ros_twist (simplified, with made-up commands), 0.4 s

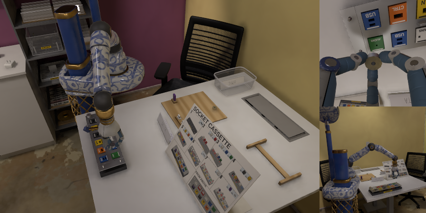R 183 -557 136, 0 0 -100, 23 97 0, 20, tips 0 -18 146, 17 10 146, -15 8 146. Base. Camera 489 -1253 962, -10 76 -64, 99 11 -2

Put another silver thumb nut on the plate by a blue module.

twist: {linear: {x: -0.089, y: -0.125, z: -0.044}, angular: {x: 0.01, y: 0.00, z: 0.27}}
gripper: {position: 0.005}
thumb: {thumb_x: 0.000, thumb_y: 0.000, thumb_z: 0.000}
index: {index_x: 0.000, index_y: 0.000, index_z: 0.000}
middle: {middle_x: 0.000, middle_y: 0.000, middle_z: 0.000}
cmd_vel: {linear: {x: 0.000, y: 0.000}, angular: {z: 0.000}}
